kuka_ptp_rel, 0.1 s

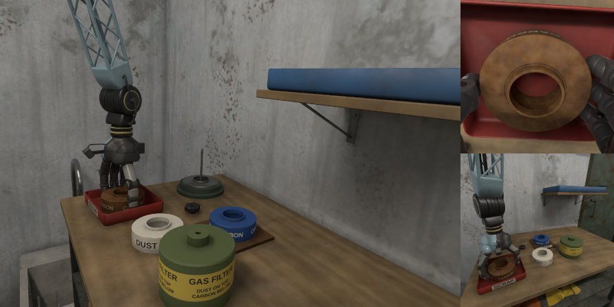R joints -17 45 3 115 -6 20 -68, 604 193 40, -1 0 -100, -5 100 0, 116, tips 0 -73 176, 30 61 178, 0 67 178, -30 60 178. Torso joints 592. Camera 360 -614 379, 60 76 -24, 79 -61 6

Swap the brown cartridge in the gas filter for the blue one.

PTP_REL {A1 0.08, A2 -0.64, A3 0.09, A4 0.16, A5 0.01, A6 0.47, A7 -0.02}
GRIP(118.8)
SET_thumb({thumb_x 0.0, thumb_y -2.1, thumb_z -0.1})
SET_index({index_x 0.0, index_y 2.1, index_z 0.0})
SET_middle({middle_x 0.0, middle_y 1.9, middle_z 0.0})
SET_ring({ring_x 0.0, ring_y 2.0, ring_z 0.0})
